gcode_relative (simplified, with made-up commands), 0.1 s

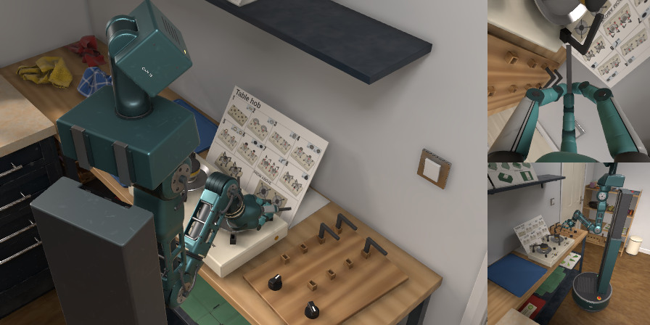R 445 -72 182, 82 -26 -51, 53 -1 85, 3, tips 0 -9 153, 10 6 153, -7 4 151. Base. Camera -655 -604 1343, 68 38 -63, 49 -87 0

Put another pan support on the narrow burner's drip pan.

G91 G1 X-4.4 Y5.9 Z-0.2 A9.2 B-0.7 C-3.4 S5.9
M100 (index) 0.0 -1.0 -0.1
